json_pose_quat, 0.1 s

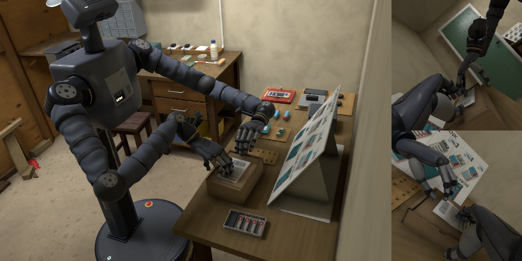R 526 -75 75, 20 -3 -98, 97 -14 20, 76, tips 15 1 124, 21 92 125, 4 92 125, -13 93 121, -27 94 107. L 580 7 103, -9 -72 -68, 9 68 -73, 20, tips 15 -29 124, 21 -63 126, 4 -63 125, -12 -64 121, -27 -66 110. Base. Camera 877 -850 780, -40 74 -53, 91 41 -12
{"right": {"position": [0.526, -0.075, 0.075], "rotation": [0.077, 0.752, 0.651, 0.065], "gripper": 0.076, "thumb": [0.015, 0.001, 0.124], "index": [0.021, 0.092, 0.125], "middle": [0.004, 0.092, 0.125], "ring": [-0.013, 0.093, 0.121], "little": [-0.027, 0.094, 0.107]}, "left": {"position": [0.580, 0.007, 0.103], "rotation": [0.024, -0.058, -0.915, 0.397], "gripper": 0.020, "thumb": [0.015, -0.029, 0.124], "index": [0.021, -0.063, 0.126], "middle": [0.004, -0.063, 0.125], "ring": [-0.012, -0.064, 0.121], "little": [-0.027, -0.066, 0.110]}, "base": [0.000, 0.000, 0.000]}

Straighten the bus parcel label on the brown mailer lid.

{"right": {"position": [0.526, -0.076, 0.066], "rotation": [0.066, 0.753, 0.652, 0.054], "middle": [0.004, 0.092, 0.127]}, "left": {"position": [0.582, 0.016, 0.103], "rotation": [0.025, -0.058, -0.915, 0.397], "gripper": 0.019, "thumb": [0.015, -0.030, 0.124], "middle": [0.004, -0.064, 0.125]}}
